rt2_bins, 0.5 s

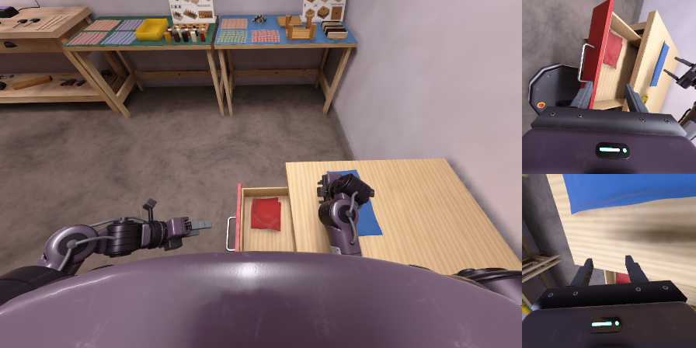R 405 -226 910, 41 2 -91, -91 -3 -41, 60. L 268 193 929, 29 -60 -74, 16 -73 66, 60. Base. Head 0 58. Camera 121 1 1499, 53 0 -85, 0 -100 0

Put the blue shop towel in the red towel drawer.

0 130 106 123 128 137 129 117 128 128 128 128 128 128 117 128 128 128 128 128
